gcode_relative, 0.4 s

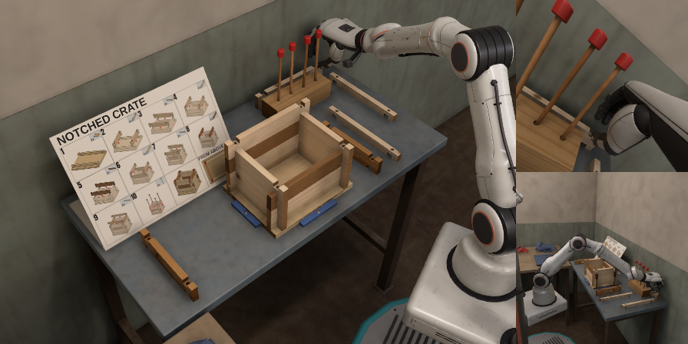R 726 -475 883, 42 -16 -89, 84 -30 45, 25, tips 21 43 176, 34 90 178, 9 90 178, -14 57 94, -30 55 85. Base. Camera 133 920 1925, 35 -60 -72, -87 -50 0

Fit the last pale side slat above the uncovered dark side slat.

G91 G1 X4.8 Y-0.3 Z-18.8 A0.3 B-0.4 C0.5 S25.1
